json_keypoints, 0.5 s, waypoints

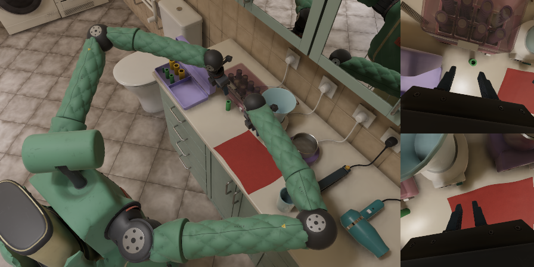R 742 -250 910, 18 -6 -98, -33 -94 0, 24. L 807 -4 966, 26 -8 -96, -29 -96 0, 51. Base. Camera 13 -596 1990, 42 40 -81, 65 -76 -3
{"right": {"points": [720.6, -243.3, 1028.1, 749.4, -229.8, 910.3, 734.7, -271.2, 910.2]}, "left": {"points": [776.1, 5.2, 1081.2, 797.1, -38.4, 965.8, 817.6, 29.9, 965.8]}, "base": [0.0, 0.0, 0.000]}

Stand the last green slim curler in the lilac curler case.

{"right": {"points": [714.7, -305.8, 1021.6, 743.5, -292.9, 903.8, 728.8, -334.3, 903.9]}, "left": {"points": [787.1, -18.8, 1031.2, 811.8, -63.7, 917.0, 833.2, 4.3, 917.1]}, "base": [0.1, 0.0, 0.000]}
